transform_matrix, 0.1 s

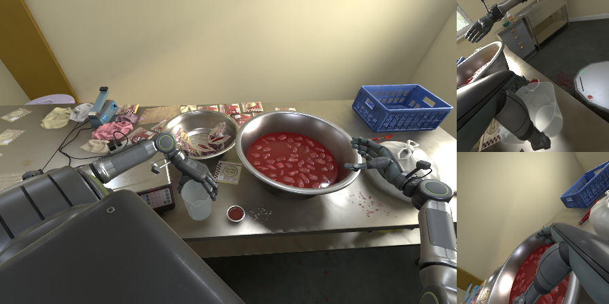R 818 92 302, -17 96 -21, 99 17 0, 114, tips 18 -24 140, 25 135 142, 5 136 143, -15 137 138, -33 133 115. L 401 479 125, -10 -6 -99, -50 87 0, 114, tips 18 10 147, 26 -129 146, 5 -121 149, -15 -122 144, -33 -117 126. Camera 117 58 830, 54 48 -69, 66 -75 0
right matrix: -0.034 0.985 -0.168 0.818 0.209 0.171 0.963 0.092 0.977 -0.003 -0.212 0.302; gripper: 0.114; thumb: 0.018 -0.024 0.140; index: 0.025 0.135 0.142; middle: 0.005 0.136 0.143; ring: -0.015 0.137 0.138; little: -0.033 0.133 0.115
left matrix: -0.861 -0.498 -0.104 0.401 -0.495 0.867 -0.059 0.479 0.120 0.001 -0.993 0.125; gripper: 0.114; thumb: 0.018 0.010 0.147; index: 0.026 -0.129 0.146; middle: 0.005 -0.121 0.149; ring: -0.015 -0.122 0.144; little: -0.033 -0.117 0.126

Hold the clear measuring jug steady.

right thumb: 0.018 -0.025 0.140; index: 0.025 0.135 0.141; little: -0.033 0.134 0.115
left matrix: -0.861 -0.498 -0.104 0.401 -0.494 0.867 -0.061 0.479 0.120 -0.001 -0.993 0.125; gripper: 0.105; thumb: 0.019 -0.015 0.150; index: 0.024 -0.108 0.152; middle: 0.005 -0.115 0.150; little: -0.034 -0.121 0.123
